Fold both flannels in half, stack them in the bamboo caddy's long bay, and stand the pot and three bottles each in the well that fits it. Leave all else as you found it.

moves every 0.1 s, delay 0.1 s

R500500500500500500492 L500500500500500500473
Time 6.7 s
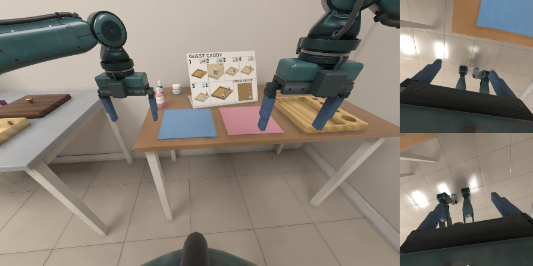C538 R547545312501600500600499504110e611504276 L451559340500600500600500503110e399515288

R492502498500499500500 L502502501500497500500
R480505496500498500484 L505505501500492500460
R467509493500496500500 L507508502500488500461
R458511491500495500492e474488518 L509510502500484500463
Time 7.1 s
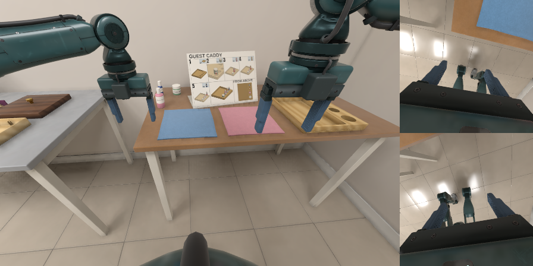C538 R542546311501600500600499506093e609503277 L453561341500600500599500511083e399515288

R453512489500494501500e469487519 L510510503500484500500
R452512489500494501491e466488519 L508508502500487500500
R451513489500495501500e463490520 L505506501500491500500
R451512489500495501492e460492519
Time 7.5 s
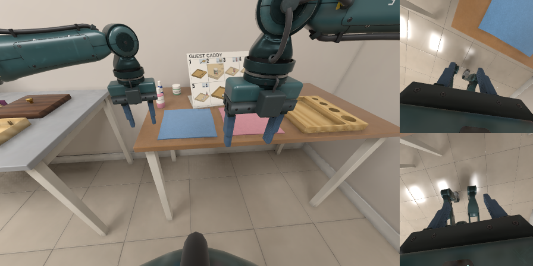C538 R522552306501600500599499514076e597498285 L456564342500600500595500531050e401516290

R451512490500494501500e458494518 L501501500
R451512490500494501491e456496516
R452513490500495501500e455498514
R452513489500495501492e454500512
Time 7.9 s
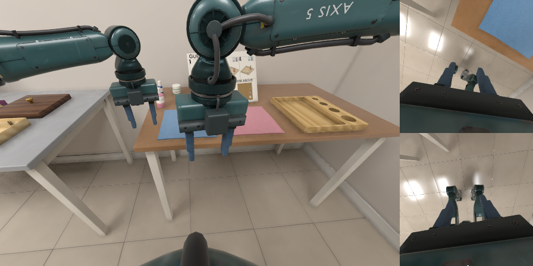C538 R502557301501600500598499522060e578495293 L457565342500600500594500533050e402516290

R452512489500494501500e453502510
R452512490500494501500e453503507
R457511491500495501500
R464510492500496501500
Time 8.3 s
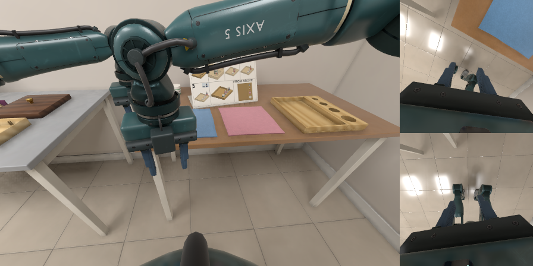C538 R481563297501600500595500530052e558495297 L457565342500600500594500533050e402516290

R477506495
R490503498500499500497
hold
hold
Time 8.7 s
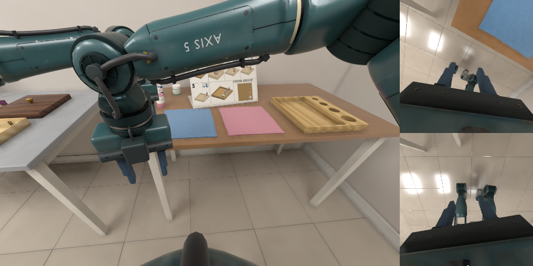C538 R473565294500600500594500533049e547497297 L457565342500600500594500533050e402516290

hold
hold
B501500500
B507501497
B517504492
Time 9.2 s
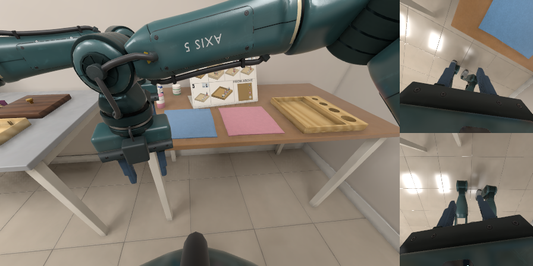C538 R473565295500600500594500533049e548497297 L457565342500600500594500533050e402516290

B529506486
R499500501500500500500 B540508481
R500500501 B549510477
B556511473
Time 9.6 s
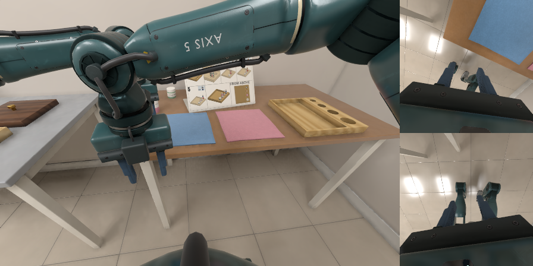C538 R473565295500600500594500533049e548497295 L457565342500600500594500533050e402516287

B561512470
L500500501 B565512469
B565512469
B565512469
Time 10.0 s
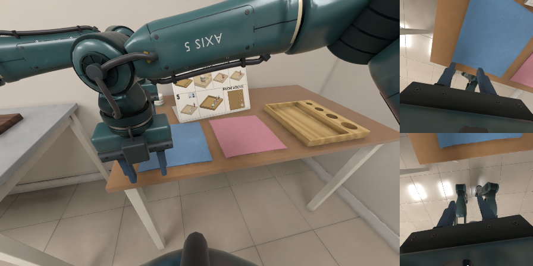C538 R473565295500600500594500533049e548497294 L457565342500600500594500533050e402516286

B561512471
B555511474
B547509477
B538508481
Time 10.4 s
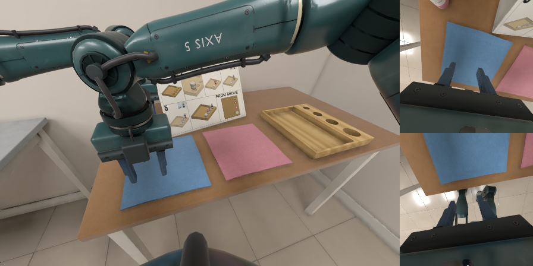C538 R473565295500600500594500533049e548497295 L457565342500600500594500533050e402516287

B528506486
B517504492
hold
hold
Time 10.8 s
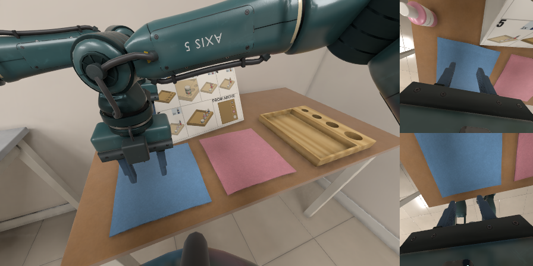C538 R473565294500600500594500533049e548497297 L457565342500600499594500533050e402516290

hold
hold
hold
hold
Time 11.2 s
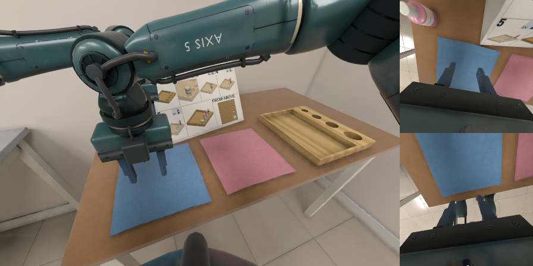C538 R473565295500600500594500533049e548497297 L457565342500600500594500533050e402516290

R501508500 L501508500
R502518501 L502519501
R503530502 L502530503
R503537502 L503537503
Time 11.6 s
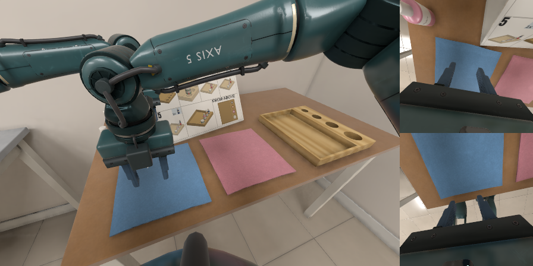C538 R474570295500600500594500533049e548499298 L457570342500600500594500533050e402518291

R504542502e496514508 L504543503
R504544502e495515508 L504545503
R504541502e495516508 L503542502
R503535501e495515507 L503536502
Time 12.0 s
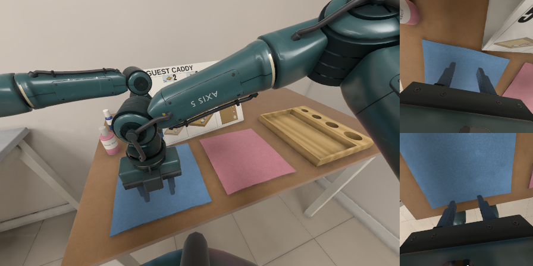C538 R475588296500600500594500533049e546505302 L459588343500600499594500533050e402525294

R502528500e495512505 L502528501
R501522500e495509503 L501521501
R500515500 L500515500501500500500
R500510500 L500511500
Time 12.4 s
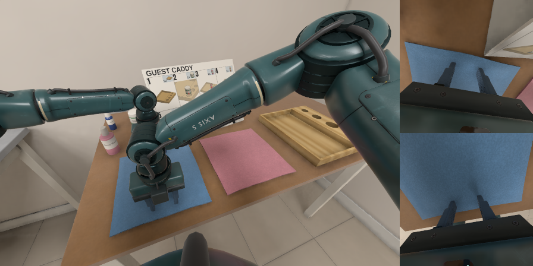C538 R476599296500600500594500533049e543510304 L459600344500600500594500533050e403531296

R500505500
hold
hold
R500504500500500500490 L500503500500500500490
R500504500500500500490 L500503500500500500490
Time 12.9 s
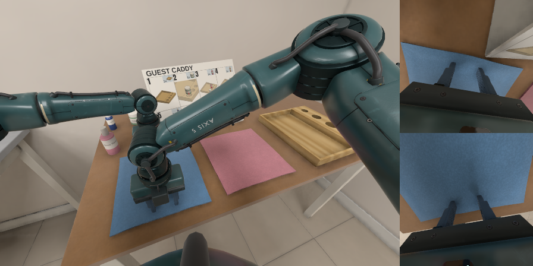C538 R476600297500600500594500533048e543511305 L459601344500600501594500533050e403532296

R500504500499500500490 L499503500499500500490
R500504500499499500490 L499502500499500500490
R500504500499500501490 L499503500500500500490
R500504500500500501490 L499503500500500500490
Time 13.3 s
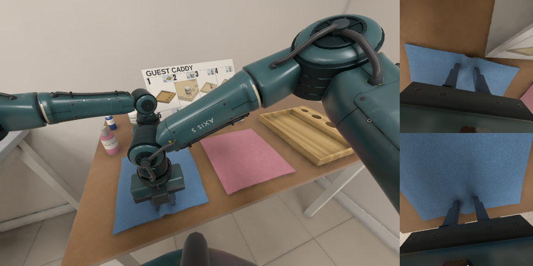C538 R476600297500600500594500533031e543511305 L459601344500600500594500533029e403532296

R500504500500500500490 L499503500499500500490
R499504499500500500490 L499503500499500500490
R499504499499500500490 L499503500500500500490
R500504499499500500492 L499502500500500501493
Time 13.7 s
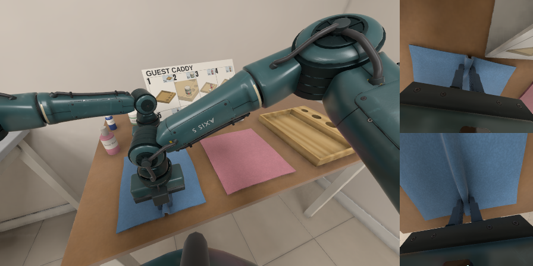C538 R476600297500600501595500533015e543511305 L459601344501600500594499533012e403532296

R500504499499500500493 L499502500500500501494
R500504499500500500494 L500503500499500500495
R500499499500500500494 L500498500e501496500
R500492500499499500495 L499491500
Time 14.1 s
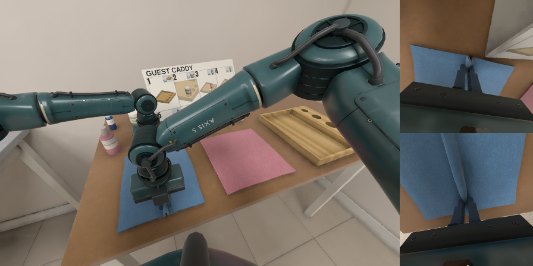C538 R476600297500600501595500533010e543511305 L459601344500600500594500533008e403532296

R500480500499499500495 L500479500
R500468500500500500495 L501468500
R502461501 L501461500
R503458502 L502458501e503481497
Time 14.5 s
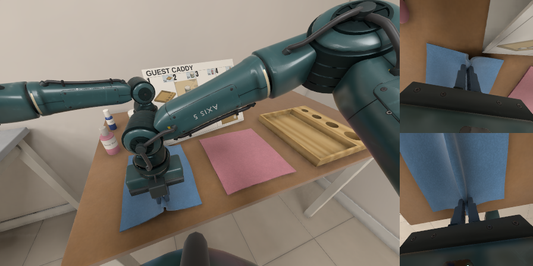C538 R476590296500600500594500533009e545508303 L459591344500600500594500533006e403528295

R508460503 L508460503500500500490e508480499
R516464505 L516464505e516483504
R526472508 L525471508e525486509
R533478511 L533477511
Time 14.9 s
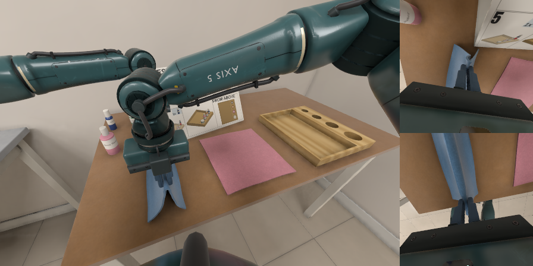C538 R481574298500600500594500533009e553501301 L464575345500600500594500533005e406520295

R539483513e539493493 L539481513
R541485514 L542484514
R543485514 L542485514
R543485515 L543485514
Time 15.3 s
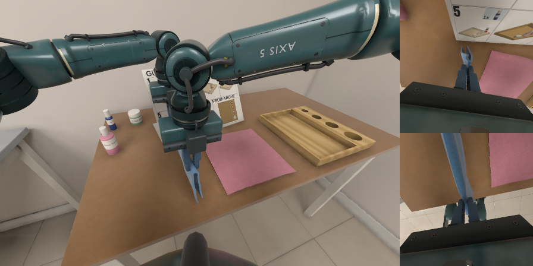C538 R497567304499600500594501533009e569499298 L481567351500600499594500533005e422517301

R541486514 L541486514
R538487513e532501486 L538486513
R532489511 L531489511
R524491508 L524491508
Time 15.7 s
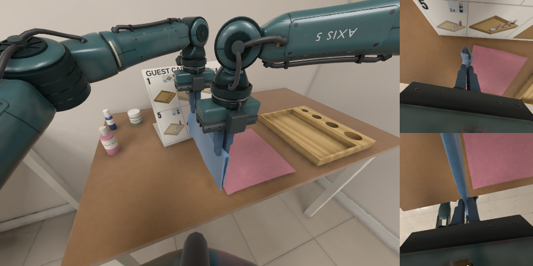C538 R514560310499600500594501533009e586500293 L497560357500600499594500533005e443516304

R515495505 L515495505
R506498502
hold
hold
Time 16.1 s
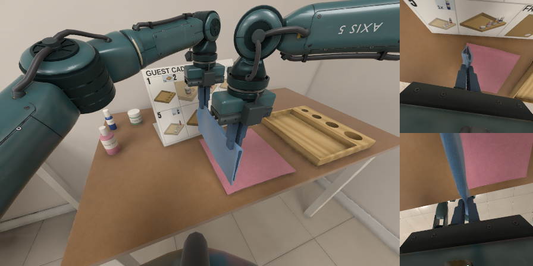C538 R519558312500600500594500533009e592501291 L503559359500600500594500533005e454517303

L500499500
hold
hold
hold
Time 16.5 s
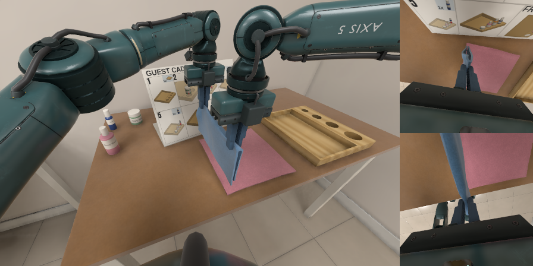C538 R519558312500600500594500533009e592501291 L503558359500600500594500533005e454517303

hold
hold
hold
hold
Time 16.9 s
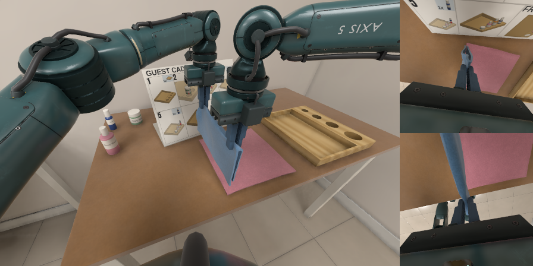C538 R519558312500600500594500533009e592501291 L503558359500600500594500533005e454517303

hold
hold
hold
B500498500
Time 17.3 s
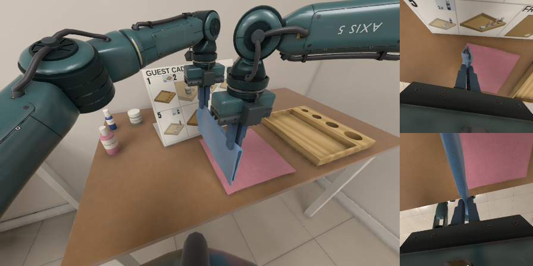C538 R519558312500600500594500533009e592501291 L503558359500600500594500533005e454517303

B501495500
R501500500 B503492500
B504489500
B506486500
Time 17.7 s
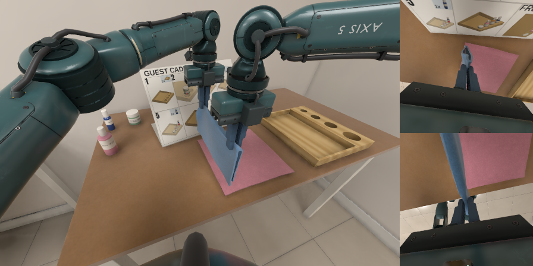C538 R519558312500600500594500533009e591501291 L503558359500600500594500533005e453517303

B507484500
B507481500
B508478500
L500500500 B509476500
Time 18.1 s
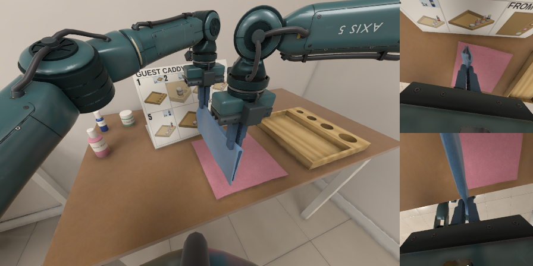C538 R519558312500600500594500533009e592501291 L503558359500600500594500533005e454517303

B510474500
B511471501
B512469501
B513467500
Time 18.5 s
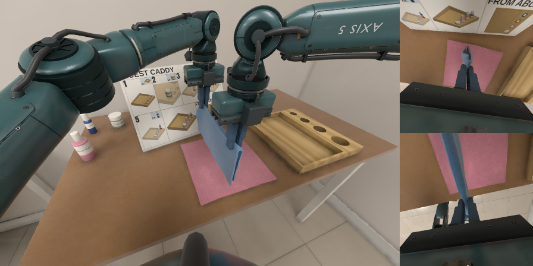C538 R519558312500600500594500533009e590501290 L502558359500600500594500533005e452517302

B514466500
B514464500
B514463500
B515462500
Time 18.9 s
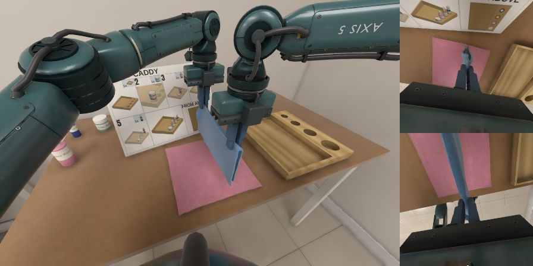C538 R519558312500600500594500533009e590501290 L502558359500600500594500533005e452517302

B515461500
B515460500
B515460500
B516460500
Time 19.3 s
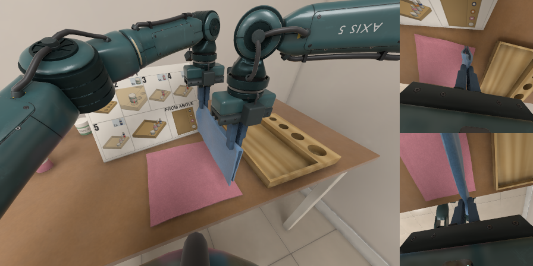C538 R519558312500600500594500533009e590501290 L502558359500600500594500533005e452517302

B516459501
B516459501
R500500500 B515460500
B515461500
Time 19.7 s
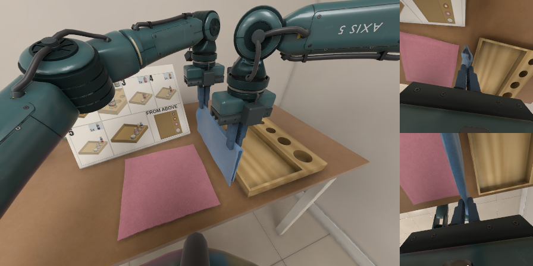C538 R519558312500600500594500533009e590501290 L502558359500600500594500533005e452517302

B515462500
B515463500
B514464500
B513465500
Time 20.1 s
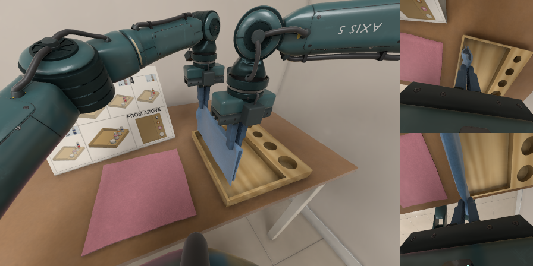C538 R519558312500600500594500533009e590501290 L502558359500600500594500533005e452517302

B513467500
B512469500
B511471501
B510474501
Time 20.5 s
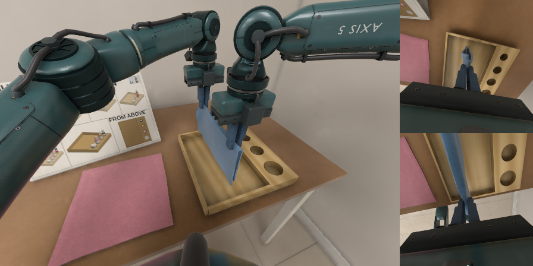C538 R519559312500600500594500533009e590501290 L502559359500600500594500533005e452517302

B510476500
B509478500
B507480500
B506483500
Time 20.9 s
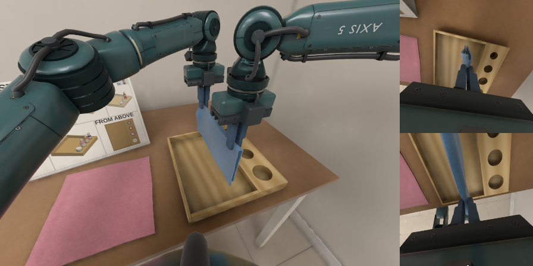C538 R519559312500600500594500533009e591501290 L502559359500600500594500533005e453517302

B505486500
B505489500
B503492500
B502495500
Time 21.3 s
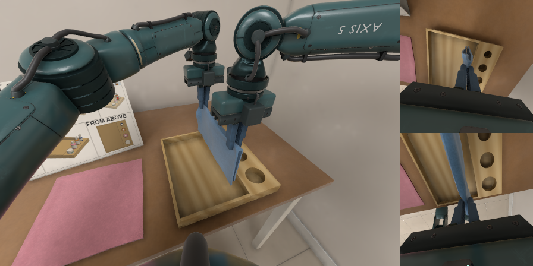C538 R519558312500600500594500533009e591501291 L502558359500600500594500533005e453517303

hold
hold
L500500500
hold
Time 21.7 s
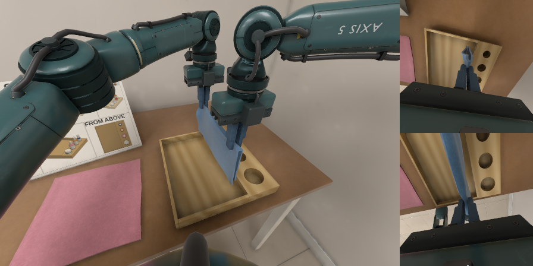C538 R519558312500600500594500533009e592501291 L502558359500600500594500533005e454517303

hold
hold
hold
hold
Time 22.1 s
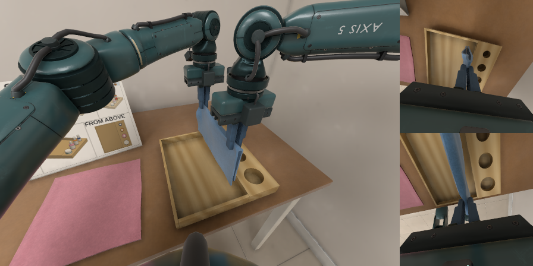C538 R519558312500600500594500533009e592501291 L502558359500600500594500533005e454517303

hold
hold
hold
hold
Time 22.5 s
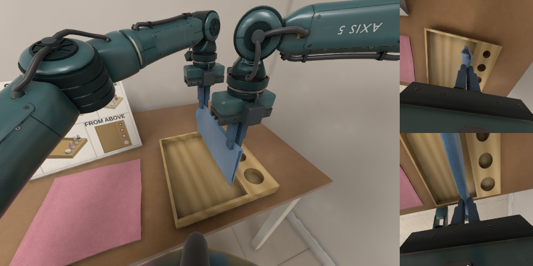C538 R519558312500600500594500533009e592501291 L502558359500600500594500533005e454517303

hold
hold
hold
hold
